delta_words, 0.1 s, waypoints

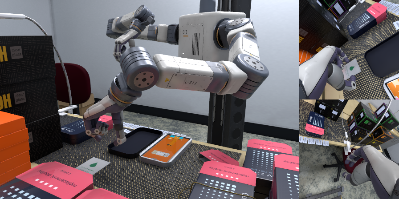R -109 112 1112, 0 100 0, -89 0 -46, 24, tips 15 27 124, 24 66 125, 6 66 125, -10 40 66, -21 39 60. L -109 262 573, -1 100 1, 88 1 -48, 26, tips 16 -18 115, 16 -75 116, 6 -44 72, -10 -40 64, -21 -39 58. Base. Camera 1026, 0 26 97, 100 1 0

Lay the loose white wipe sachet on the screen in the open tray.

R left 1 near 1 tipaway 0 open 1t500500500i500500500m500500500r500500500l500500500 L left 48 down 18 near 22 tipnear 1 open 12t500508499i500491500m500501502r500500502l501500501 B500500500
